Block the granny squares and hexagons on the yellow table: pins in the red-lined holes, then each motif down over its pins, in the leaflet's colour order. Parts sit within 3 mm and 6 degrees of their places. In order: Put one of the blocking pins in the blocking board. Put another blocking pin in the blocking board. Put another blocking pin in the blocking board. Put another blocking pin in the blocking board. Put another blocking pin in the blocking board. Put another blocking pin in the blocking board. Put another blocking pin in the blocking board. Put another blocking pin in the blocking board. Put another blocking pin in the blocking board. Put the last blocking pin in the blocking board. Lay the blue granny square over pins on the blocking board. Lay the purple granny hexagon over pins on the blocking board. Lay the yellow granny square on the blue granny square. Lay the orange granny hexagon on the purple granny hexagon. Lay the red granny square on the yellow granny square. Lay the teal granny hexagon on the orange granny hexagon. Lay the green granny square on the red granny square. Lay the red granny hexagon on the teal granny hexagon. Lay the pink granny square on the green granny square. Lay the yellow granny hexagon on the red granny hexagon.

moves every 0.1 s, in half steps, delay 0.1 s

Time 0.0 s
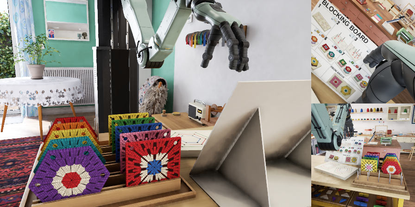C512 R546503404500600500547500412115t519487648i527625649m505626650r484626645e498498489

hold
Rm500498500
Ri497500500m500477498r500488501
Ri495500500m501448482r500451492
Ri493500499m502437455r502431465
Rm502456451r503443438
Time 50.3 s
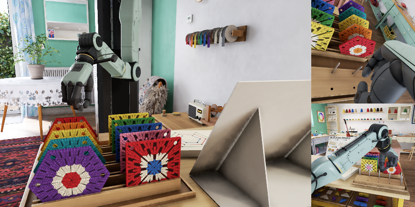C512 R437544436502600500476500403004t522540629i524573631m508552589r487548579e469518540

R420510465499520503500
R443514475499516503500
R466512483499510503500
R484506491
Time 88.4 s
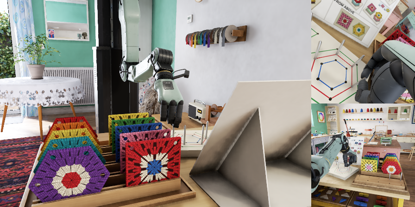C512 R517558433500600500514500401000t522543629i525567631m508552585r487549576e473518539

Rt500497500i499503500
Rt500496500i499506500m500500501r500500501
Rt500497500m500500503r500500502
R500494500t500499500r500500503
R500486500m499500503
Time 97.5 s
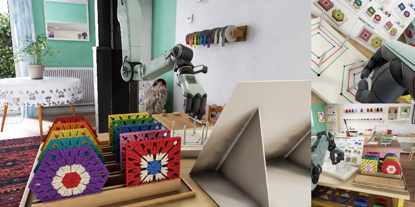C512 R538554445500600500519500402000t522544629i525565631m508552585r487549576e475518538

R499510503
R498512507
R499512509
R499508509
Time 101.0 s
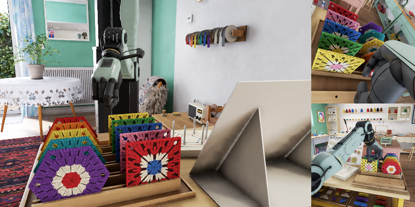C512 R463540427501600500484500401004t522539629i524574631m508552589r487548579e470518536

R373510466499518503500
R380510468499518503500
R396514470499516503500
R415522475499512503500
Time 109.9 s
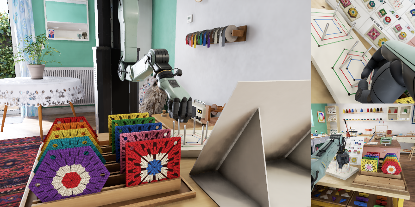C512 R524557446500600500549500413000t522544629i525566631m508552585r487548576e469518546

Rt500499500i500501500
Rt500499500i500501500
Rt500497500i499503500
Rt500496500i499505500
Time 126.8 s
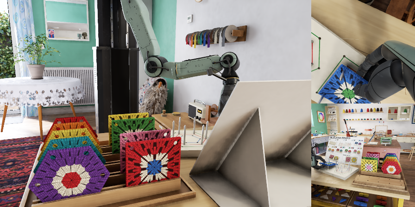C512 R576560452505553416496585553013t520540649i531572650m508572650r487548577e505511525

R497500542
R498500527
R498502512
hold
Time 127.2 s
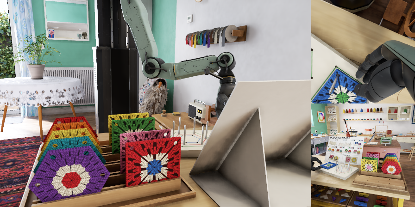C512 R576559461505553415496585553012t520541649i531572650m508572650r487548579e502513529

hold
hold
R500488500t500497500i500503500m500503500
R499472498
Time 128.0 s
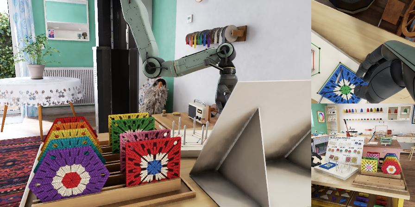C512 R575547460504554416498584554018t519538649i531575650m508575650r487548579e503512528

R440450433503542481500
R425474418506552476500
R416486411508556476500
R413486410506556476500
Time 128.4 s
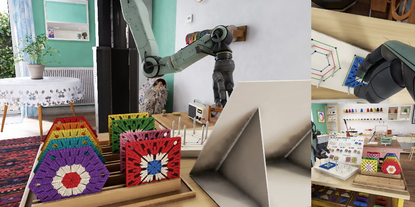C512 R561536446487557419526581553018t519538649i531575650m508575650r487548579e501511521

R413488410505558474500
R414488407504558473500
R414488407504558473500
R411486406505558474500
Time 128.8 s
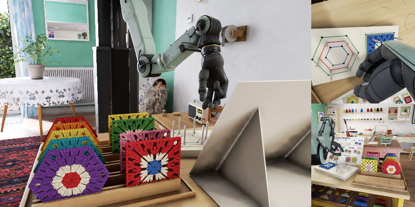C512 R541533426466566433562569537018t519538649i531575650m508575650r487548579e496510510

R411486406504558473500
R410486407504560471500
R408488409504560473500
R410488407504558471500
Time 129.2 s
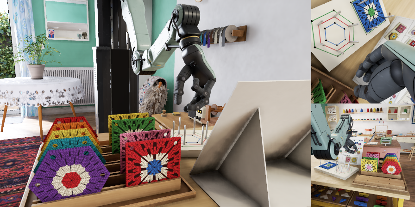C512 R520531406456578455586552505018t519538649i531575650m508575650r487548579e490505497

R410486407504560471500
R408486407502560471500
R406488408501560470500
R406488408500560468500
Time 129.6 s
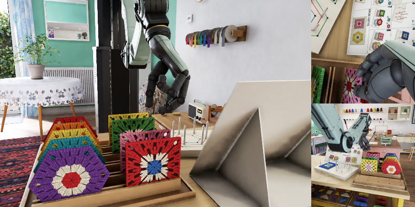C512 R499529386459589479588532464018t519538649i531575650m508575650r487548579e481498483

R405486406500560468500
R406490408498560468500
R408500414496558469500
R413510420496556469500
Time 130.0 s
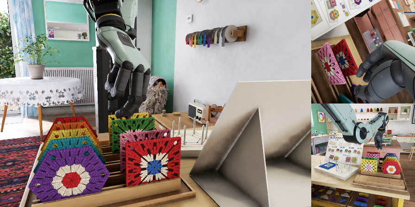C512 R481527368474597496571516431018t519538649i531575650m508575650r487548579e469487470

R428524432496546474500
R444538445495536481500
R465534466495524487500
R485518484496512495500
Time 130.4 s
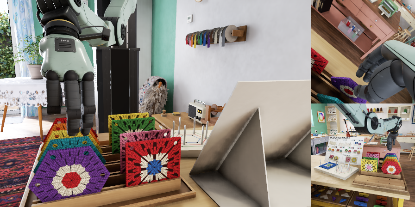C512 R464530352496600502540503409018t519538649i531575650m508575650r487548579e460476461

R500508496
R504502499498500501500
hold
hold
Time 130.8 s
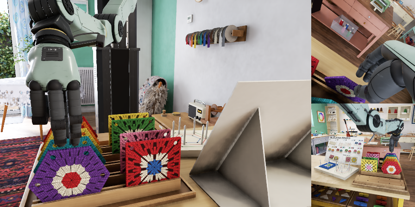C512 R460534349500600500532500405018t519538649i531575650m508575650r487548579e458475460

hold
hold
hold
R503500501
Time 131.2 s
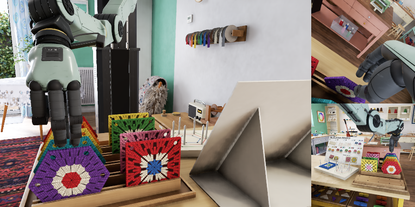C512 R460534348500600500532500405018t519538649i531575650m508575650r487548579e458475460

hold
hold
hold
R500506500
R500516500
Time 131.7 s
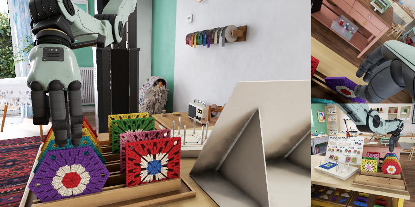C512 R461534349500600500532500405018t519538649i531575650m508575650r487548579e459475461

R500526500
R499532498498500501500
R500526500
R500514500
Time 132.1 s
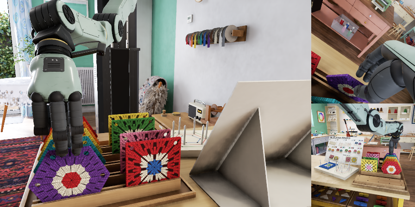C512 R461540348500600500532500405018t519538649i531575650m508575650r487548579e458475460

R500506500
hold
hold
Rt500503500i500497500m500498500
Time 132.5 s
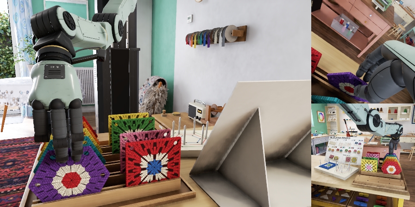C512 R461542348500600500532500405018t519538649i531575650m508575650r487548579e458475460

Rt500506500i500494500m500494500
Rt500506500i500494500
Rt500506500i500493500m500494500
Rt500505500i500493500m500494500
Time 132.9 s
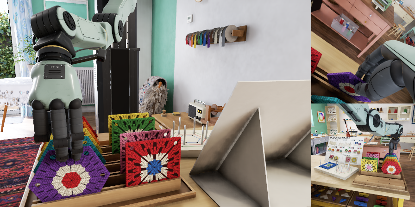C512 R461542348500600500532500405008t520543649i531570650m508570650r487548579e458475460

Rt500505500i500493500m500494500
Rt500504499i499497499m500499499
Rt501509497i498496498m500498498r500500499
Rt501515495i498494497m500496497r500500496
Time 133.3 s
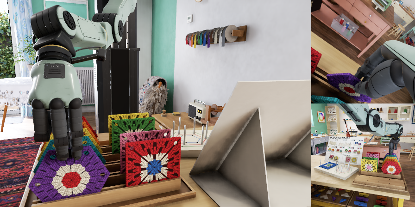C512 R461542348500600499532500405003t519544650i531566651m508567651r487548579e458475460

Rt502514495i498493497m499494497
Rr500500496
Rr500500497
Ri499492497r500500497
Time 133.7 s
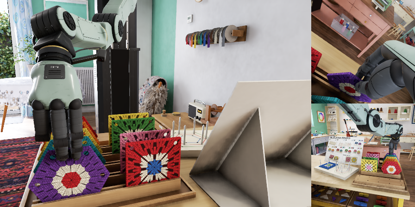C512 R461542348500600500532500405001t519546649i530566651m508567650r487548574e459475460

Rr500501497
hold
R500496500r500501497
R500488500
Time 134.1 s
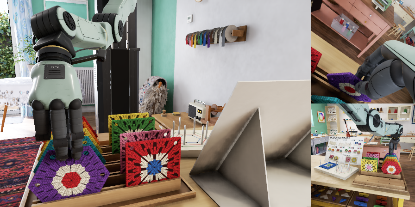C512 R461542348500600499532500405001t519546649i531566650m508566650r487549571e458475460

R500474500r500501498
R500442500
R501410502501498502500r500502498
R504392505501496502500
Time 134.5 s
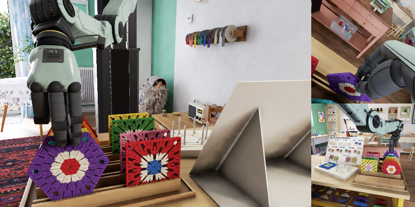C512 R461535348500600499532499405001t519546649i531566650m508566650r487550569e459476461

R509390512500492504500
R521398526501484514500
R536410542501474523500
R548432556499464530500
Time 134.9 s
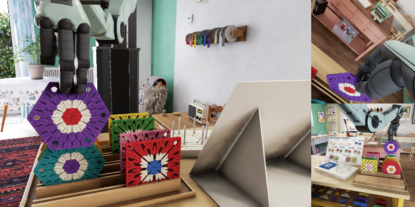C512 R463509352492600498541501409001t519546649i531565650m508567650r487552567e460476461

R556458572498456537500
R563480583495452543500
R571504593495444547500
R575522599496440551500
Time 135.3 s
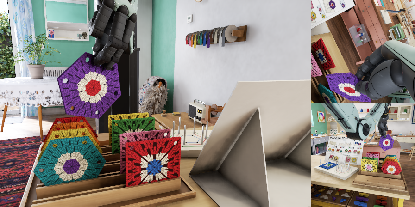C512 R475500368465593485567513427001t519546649i531565650m508567650r487552567e469485467

R577532607494436556500
R576536612492434557500
R576538612492436557500
R574538611492436557500
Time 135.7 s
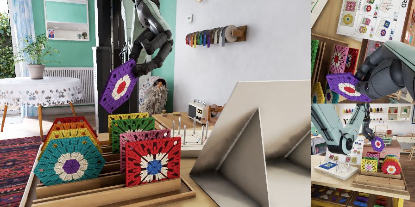C512 R491506391445571456583542463001t519546649i531565650m508567650r487552567e481501486

R571538610490436558500
R569538610488436556500
R566538609488438556500
R562536604485440555500
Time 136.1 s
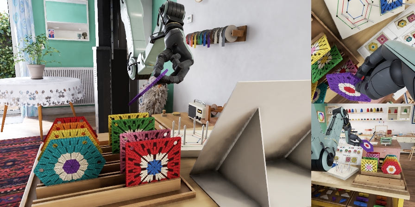C512 R507513414450541423567574496001t519546649i531565650m508567650r487552567e485513514

R558534600484442552500
R557536596484446552500
R555552590483448550500
R553570585484450547500
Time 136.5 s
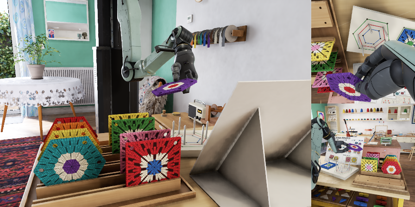C512 R520519433474517405535593507001t519546649i531565650m508567650r487552567e475518538

R543586571486460540500
R531600552488470529500
R519596531493480516500
R507578512498492507500
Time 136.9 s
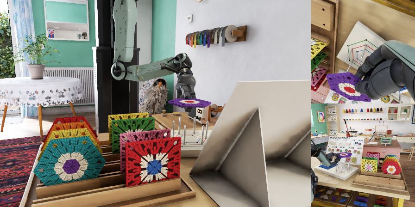C512 R531539450503500400502600500001t519546649i531565650m508567650r487552567e461518549

R501552504501498502500
R498528501
R498510501
hold
